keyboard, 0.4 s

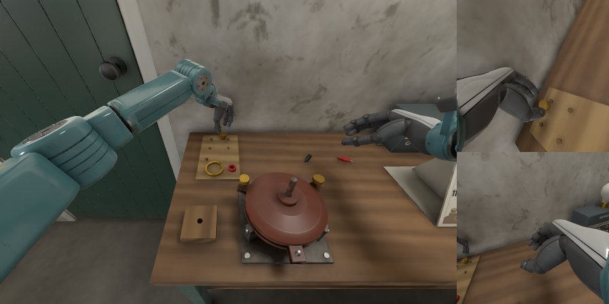R 282 245 321, -62 66 42, 56 -1 83, 34, tips 15 22 124, 24 72 126, 7 71 125. L -18 349 506, 0 100 0, -50 0 -87, 34, tips 15 -22 124, 23 -72 126, 6 -71 126. Base. Head 0 43. Camera 415, 0 68 73, 100 0 0

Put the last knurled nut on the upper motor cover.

R> d1 w1 L> f4
